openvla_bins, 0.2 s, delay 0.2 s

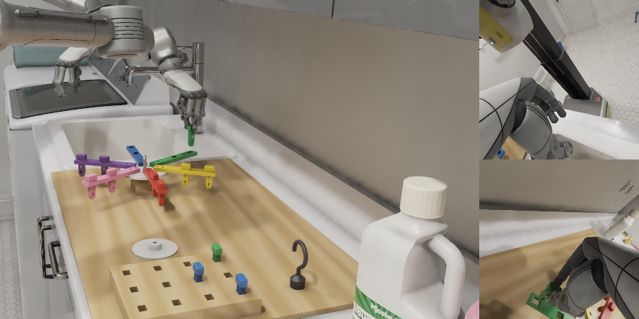R -128 -93 1571, -5 96 29, 77 22 -60, 2, tips 16 37 134, 18 61 135, 7 49 68, -11 46 61. L -517 -207 1791, -4 95 29, 37 -26 89, 38, tips 14 -23 134, 26 -77 136, 7 -77 136, -11 -43 71. Base. Camera 541, 4 -95 -30

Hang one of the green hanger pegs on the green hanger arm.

128 129 128 128 128 128 0 128 128 128 128 128 128 128 128 128 128 128 128 128 128 128 128 128 128 93 128 128 128 128 128 128 128 128 128 128 128 128 128 128 128
